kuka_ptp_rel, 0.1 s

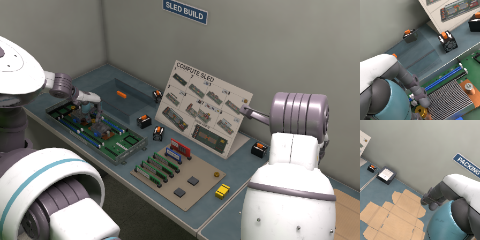R joints 2 81 62 119 90 -103 21, 428 -546 531, 0 0 -100, 100 0 0, 119, tips 21 -14 152, 30 130 154, 6 130 155. L joints 111 82 -122 115 45 -40 57, 601 457 59, 0 0 -100, -100 0 0, 0, tips 10 -44 153, 35 -70 155, 9 -56 92. Torso joints 528. Base. Camera -206 -756 1133, 60 52 -60, 67 -75 2

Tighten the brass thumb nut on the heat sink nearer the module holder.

L: SET_thumb({thumb_x -4.5, thumb_y 5.8, thumb_z 1.1})
L: SET_index({index_x 2.7, index_y -5.5, index_z 1.9})
